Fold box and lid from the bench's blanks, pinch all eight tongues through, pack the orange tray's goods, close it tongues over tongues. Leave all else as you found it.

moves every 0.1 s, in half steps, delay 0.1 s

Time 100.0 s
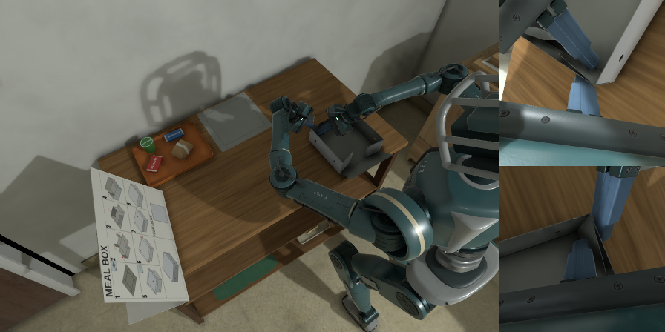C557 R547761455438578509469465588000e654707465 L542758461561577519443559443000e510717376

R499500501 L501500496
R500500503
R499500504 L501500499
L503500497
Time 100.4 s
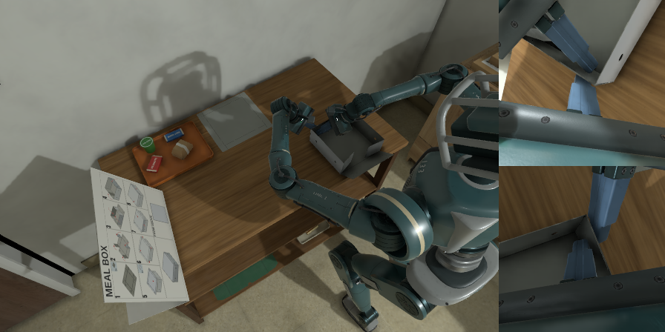C557 R546761456438578508468465588000e654707465 L542758460561577519443559443000e509717375

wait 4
R499500504
hold
L503500497
hold
hold
R501500501 L500500500
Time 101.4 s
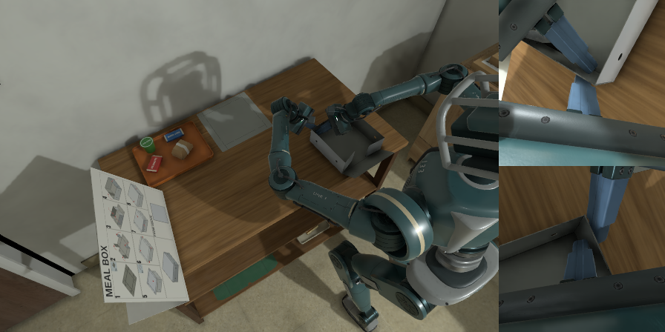C557 R546761456438578508468466588000e654707465 L542758460561577519443559443000e509717375

R503500497 L499498504
R509496487 L495496509
R513486480 L492488512
R511442485e510464504 L495454509
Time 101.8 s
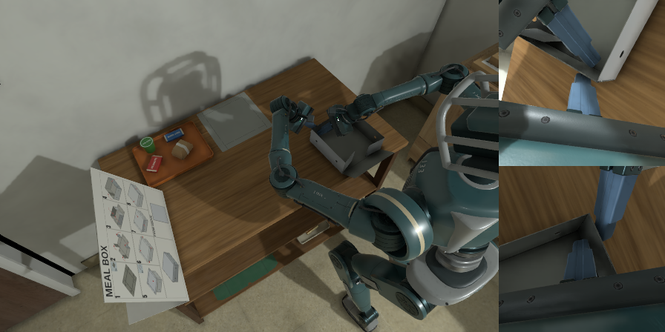C557 R548760454438578509469465588000e654707465 L541757461561577519443559443000e510717376

R507406495501494499500e509440503 L500424503497496500500e500482503
R515422516508470494500e521444503 L508436494489472503500e479462481
R530468536515446490500e531474505 L515472490480444504500e466462463
R536492547518432492500 L522492491477430501500
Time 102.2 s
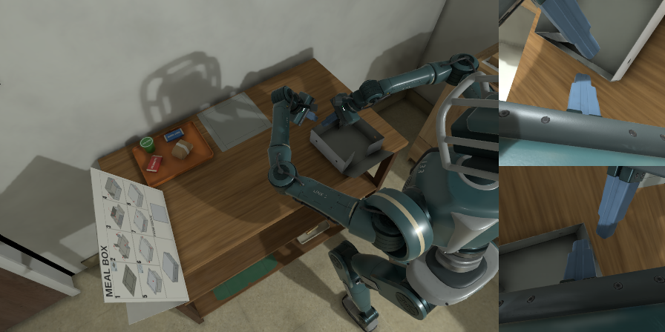C557 R551746455440580503456463582000e657697466 L542746461557579523451555432000e509711376

R537496548515428495500 L531498493479428499500
R539498550517426499500 L541498500481424496500
R539500550516422504500 L553500508486420492500
R539504550514422508500 L567504516490420488500
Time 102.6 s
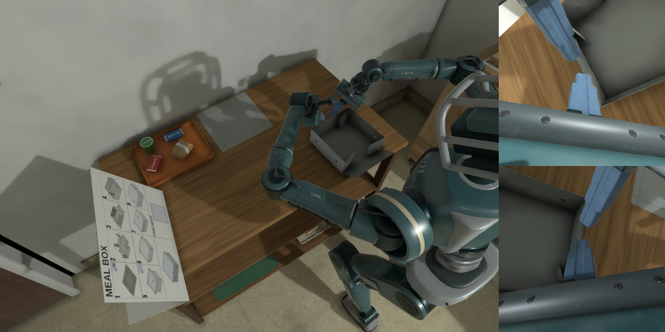C557 R559745466445582482421457543000e663700467 L550745461542582539496544410000e504706369

R537506548513426512500 L580508523494424486500
R539510547512426517500 L590512529497428483500
R539512550511424521500 L599514535499428480500
R533512541508438521500 L585512532502440480500e549534559
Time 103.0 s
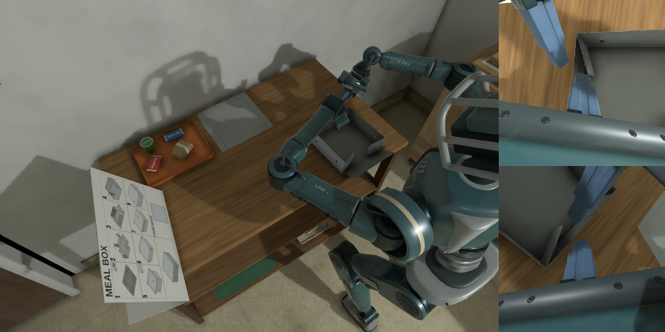C557 R567746476453579460416447493000e662706466 L567746466526580554547538421000e507702375

R516506521505468513500 L546504518502466489500
R504502504 L510500504
hold
hold
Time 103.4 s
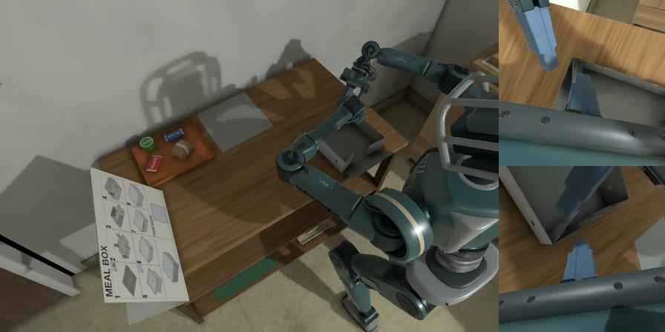C557 R570747480456576453424441475000e658709466 L576747469519578560566535433000e514707383

R499502501500500500500
hold
L499502499
hold
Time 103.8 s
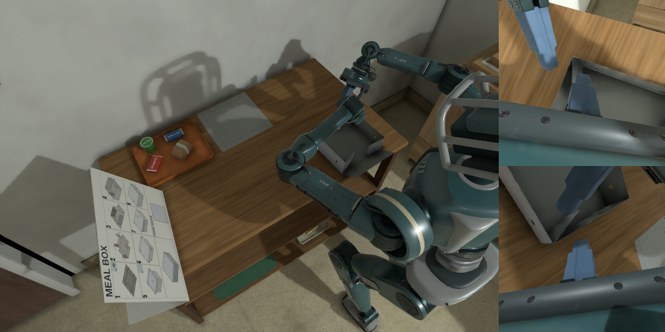C557 R570747480456576453424441475000e658709466 L576747469519578559566535433000e514707383

hold
hold
R500540500 L499524501
R499574501 L500550503
R500562503 L500564503
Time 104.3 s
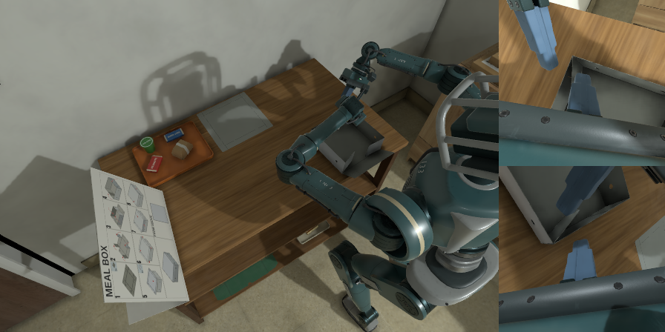C557 R570750480456577453424441475000e658710465 L576749469519578560566535433000e514708383

L499556504
R500500500 L492534514
L487512523
L487500523
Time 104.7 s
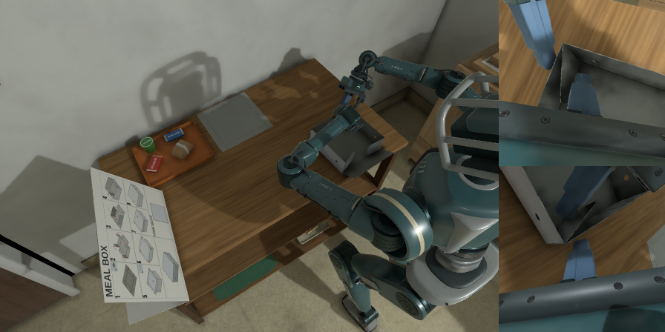C557 R570758480456576453424441475000e657714465 L575760471519578559565535433000e515714383

L489498515
R503498494 L495498509
R505498491
R505500494 L499500501
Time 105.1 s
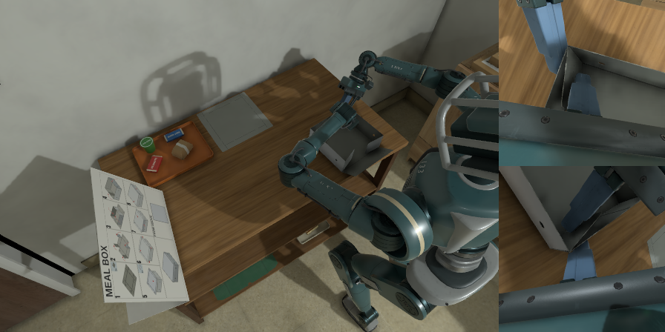C557 R570758480456577453424441475000e657714465 L573760474519578559565535433000e516714384

R503500497 L497500503
R503500497
R504500496 L497500503
hold
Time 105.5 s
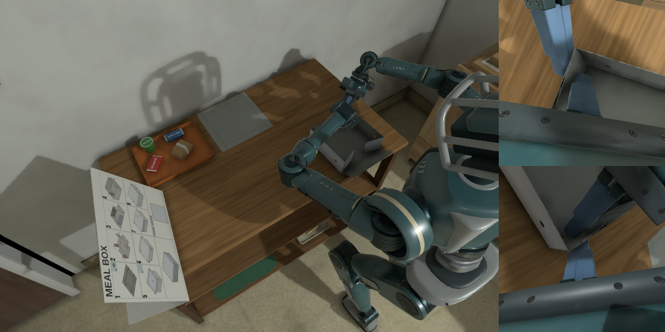C557 R571758479456576453424441475000e659714465 L573760475519578559566535433000e516714384

R500500497 L497500503
R501500496
L497500503
hold
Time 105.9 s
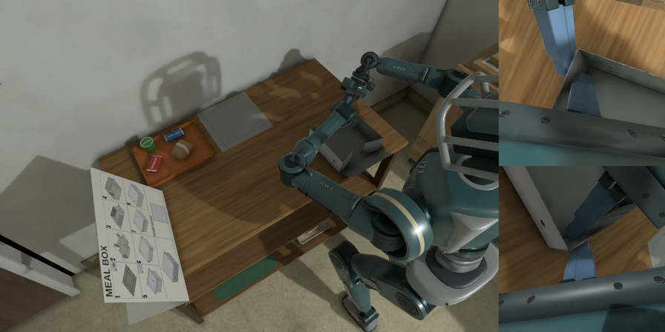C557 R571758478456577453424441475000e660714465 L573760475520578559565535433000e516714384

L496500504
hold
hold
R499500499 L497500500
R497500503 L501500496
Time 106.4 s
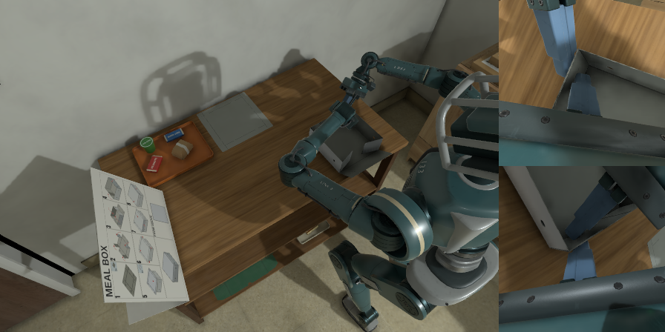C557 R571758478456577453424441475000e660714465 L573760475520578559565534433000e516714384

R495498509 L508498486
R492488512 L512488478
R495454506 L509446484
R497426497498504496500 L502408489501506501500
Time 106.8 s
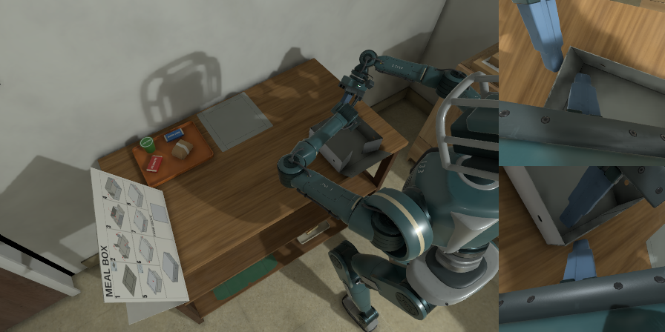C557 R570756480456576453424441475000e658713465 L574758472519578559566535433000e515713383

R492436468487522479500e499462504 L499424463505530515500
R482470437472540463500e492468503 L493466434508554529500
R476492420464550453500e490480499 L490492417511568535500
R476496420464554450500 L490496414514572535500
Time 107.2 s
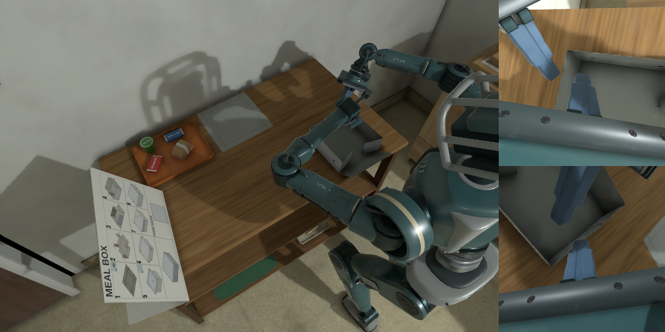C557 R567745471461578451411454498000e657706466 L573745463523578558541546421000e510705379

R476498420467554450500 L491498413515572533500e458482434
R476500420468554449500 L491500413517572532500e461484431
R477504419470554447500 L490504414520572532500e465490429
R476508420471554449500 L490506414522572532500e468496426
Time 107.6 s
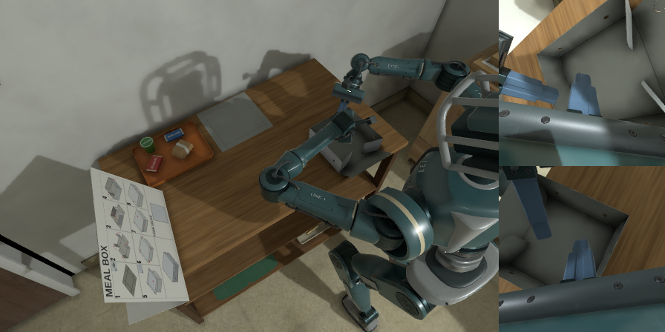C557 R562745454470579446409493541000e653703465 L571744444532578553485560421000e501701365

R476510420473554447500 L491508415524572530500e472500425
R479512426476550450500 L493510414524572527500e476504420
R488510454486532468500 L491514415526570527500e480506416
R497504483495512487500 L493512420526564524500e486506418
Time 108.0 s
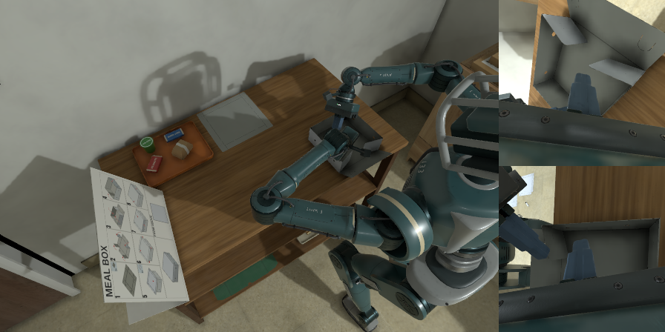C557 R558747440477578442431529566000e645701463 L570746429540578549442563448000e495701349

L497508451516542515500e492504449
L499504483e498498485
L500502500e499498499
L500500500500500500500
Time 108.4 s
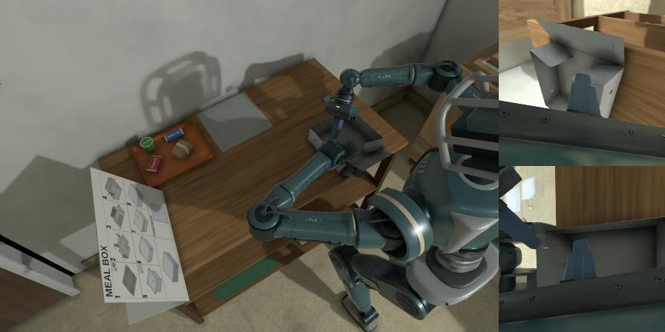C557 R558747438479578442437535569000e644700463 L569747418545577546423559477000e494702337

hold
B499500500
B490500500
B475500500
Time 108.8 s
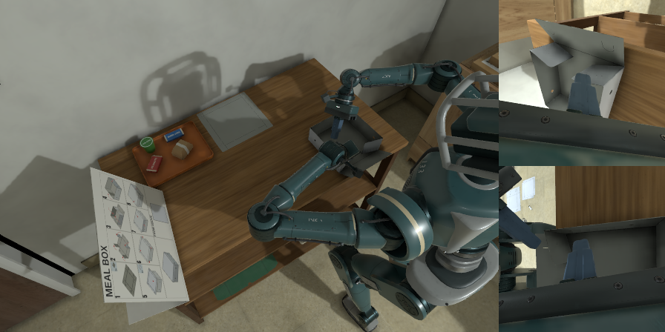C557 R558748438479578441437534569000e644700463 L569747417545577546423559477000e494702337

B462500500
R501496496 B459500500
B468500500
B484500500
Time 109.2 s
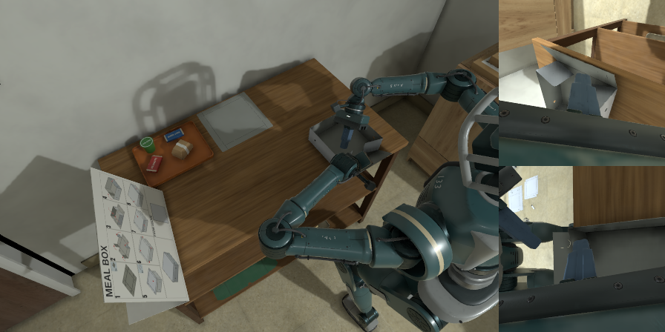C557 R565747426478578442437534569000e651700451 L576747406545577546423559477000e500702326

hold
hold
hold
hold
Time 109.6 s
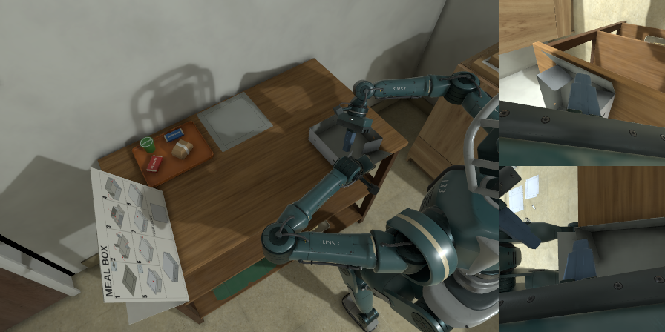C557 R566747423478578442437534569000e653700448 L577747403545577546423559477000e502702322

hold
hold
R500526500 L503504503
R499550501 L507514504
R499564501 L507538504
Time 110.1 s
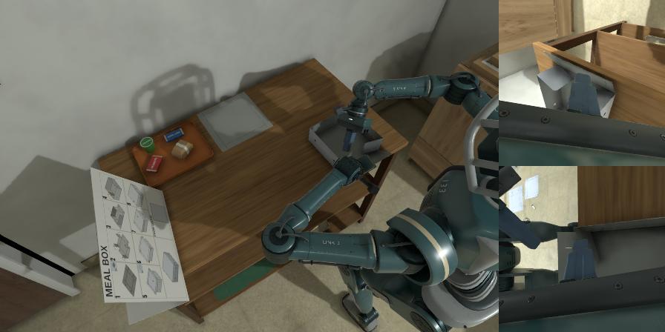C557 R566749423478578442437534569000e653701448 L578748403545577546423559477000e502702323

R499558501 L503562503
R500536500 L500574500
R500514500 L499568501
R503500497500500500500 L495540509
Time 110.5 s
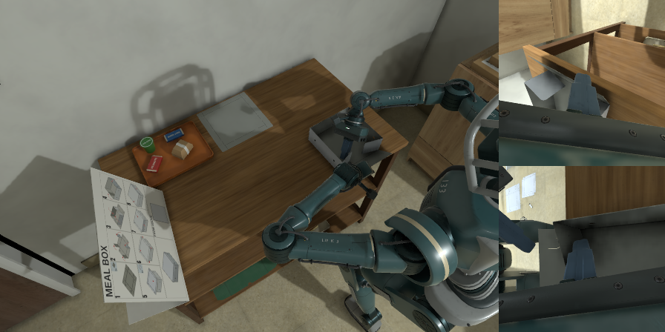C557 R566760423479578441437535569000e652707447 L579759403545577546423559477000e503707325

R504500493 L488508516
R504498493 L485484522
R504500493 L485472525
R504500493 L485468527
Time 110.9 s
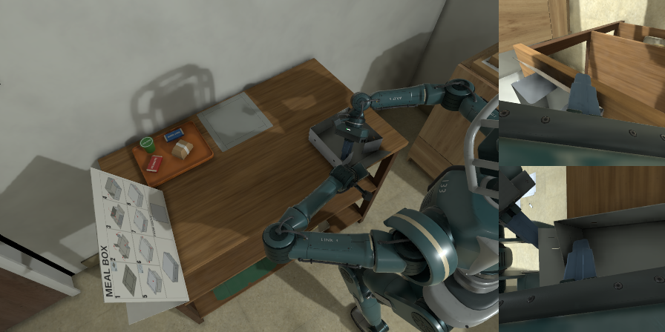C557 R567761422479578441437535569000e653707447 L577763406545577546423559477000e503709326

R504500496 L483468530e499476513
R503500497 L483472530e501480514
R503500497 L484480526
R503500494 L487496520
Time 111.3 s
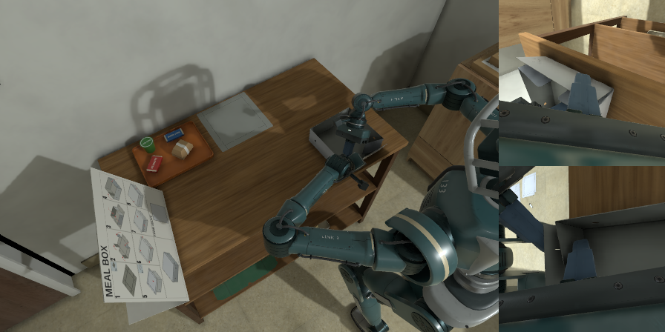C557 R568761421479578441437535569000e654707448 L573756412545577546423559477000e503705328

L491512513
R501500496 L495516509
L497510506
R503500497 L499504504
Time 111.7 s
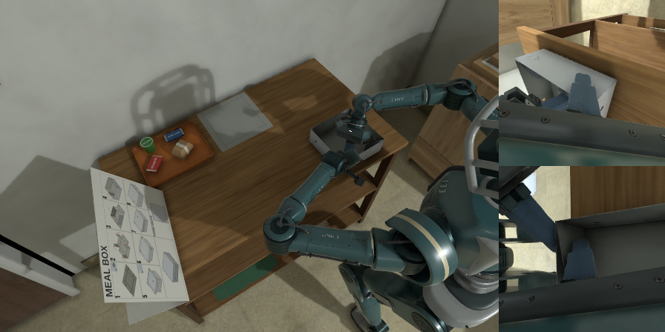C557 R568761420479578441437535569000e654707448 L571757415545577546423559477000e504706330

R503500497 L499502501
L497502503
R501500499 L497502503
R501500499 L497500506
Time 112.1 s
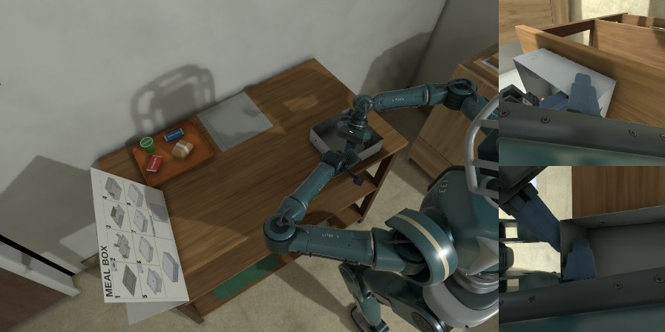C557 R568760420479578441437534569000e655707448 L571758416545577546423559477000e504706330

R503500497
L496500504
R503500494 L496500504
hold
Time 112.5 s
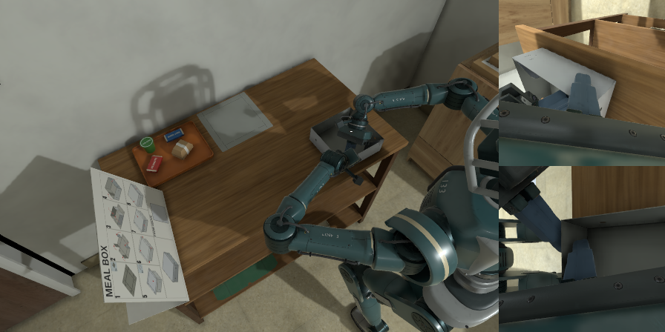C557 R569760420478578442437534569000e655707448 L571758416546577545423559477000e504706331

hold
R499500499 L499500501
R497500503 L500500497
R492496512 L503498491
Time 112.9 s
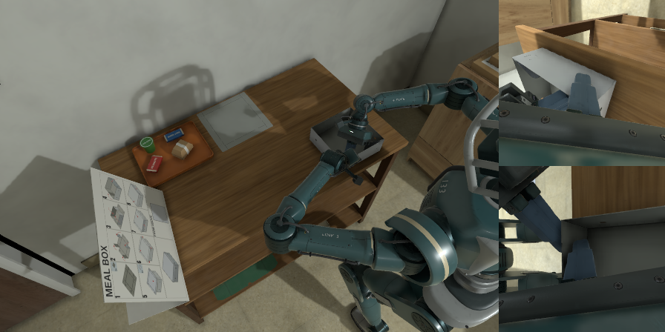C557 R569760420478578442437534570000e655707448 L571758416546577545423559477000e504706331

R487486520 L507488487
R491444516 L505454491
R500406506502496504500 L501424499496496499500
R523424505516480523500 L499438507475480485500
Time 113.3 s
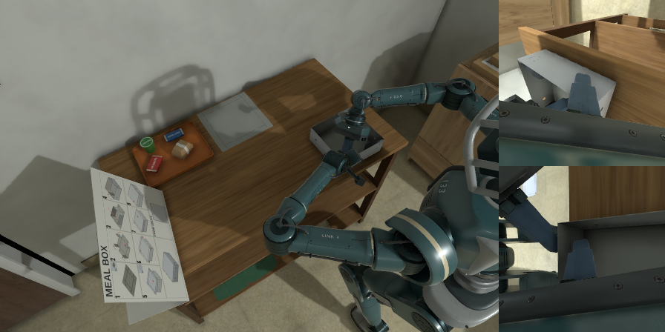C557 R567756423479578441437535569000e653705448 L571754415545577546423559477000e503705329

R544468508530462544500 L501472514452462472500
R553494514537450554500 L504490523441452467500e512482549
R554496512542448555500 L507492525438448470500
R554496509544448552500e590502509 L512496528438448473500
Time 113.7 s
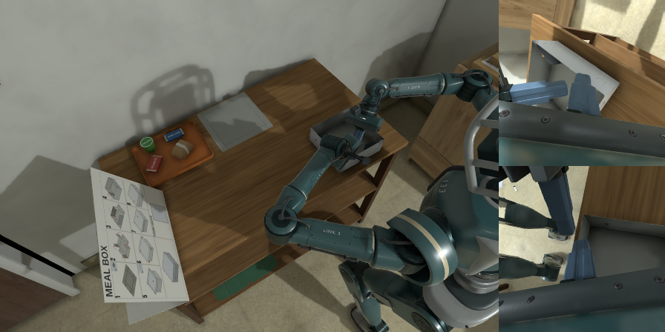C557 R574745424470581450417503555000e666701451 L572745417549580534442559444000e505700336

R554500509544448549500e588504502 L520498532437448477500
R554502512547448546500 L530500539436448481500
R554504512551448545500 L540502542436448484500
R553506511554448542500 L551506550434448485500
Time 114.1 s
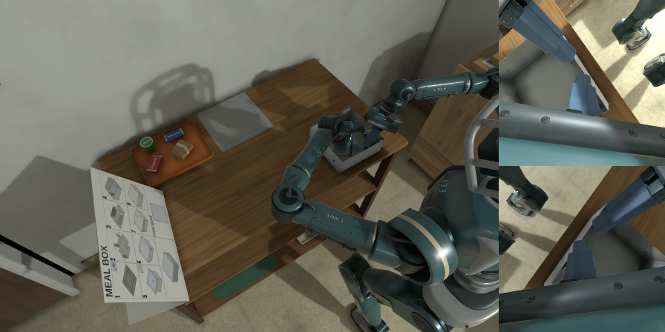C557 R585745427456582463410458514000e685702452 L575745424555582515481530407000e510697350

R553508511557450539500 L562508557434448488500e569492597
R554510512559450536500 L570510563433448493500e583490596
R550510511555454532500 L570510560438452497500e588498587
R530506506535470519500 L545506539460470499500e560506553
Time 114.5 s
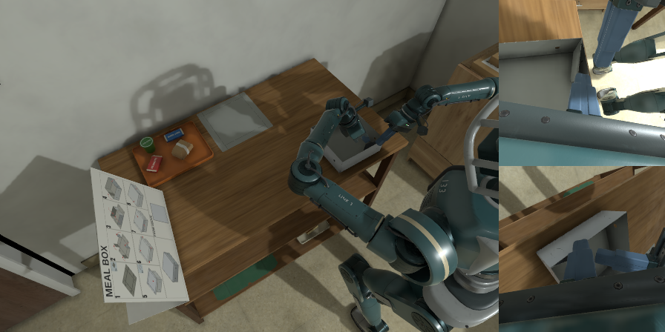C557 R597747429443579478431439461000e703705448 L588746436560580497518482403000e524696370

R510502501513488507500 L516502515
L499502501500498500500
R500500500
R500506503 L500504500
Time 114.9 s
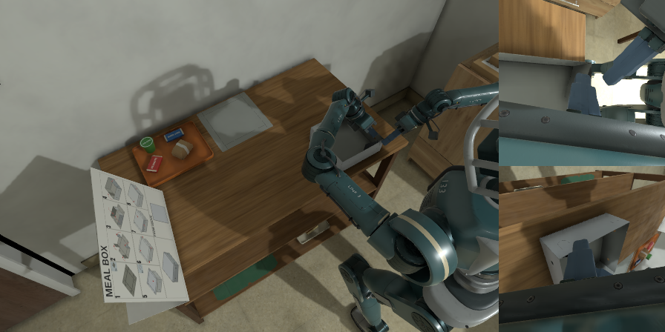C557 R601747430438577482443441442000e710706445 L594747441562578490530465412000e532697377

R497542503500502500500 L497524500
R494574500 L497548500
R496558499 L497562500
L500558497
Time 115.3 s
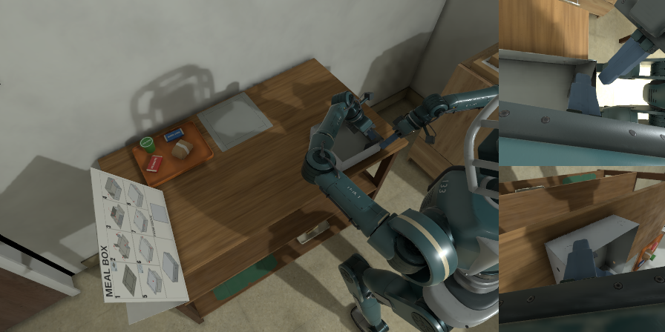C557 R600755430438577482443441443000e709709445 L594752441562578491531465411000e532699377

L504536493
R501500499 L507512487
L507500487
R500500500 L505500488
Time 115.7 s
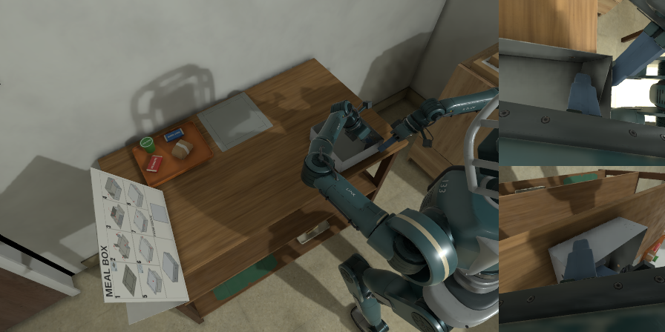C557 R600758430438577483443441443000e709710445 L595760439562578491530465411000e532704377

R497500506 L504500493
R495500509 L503500494
R496500507
R497500506 L501500499
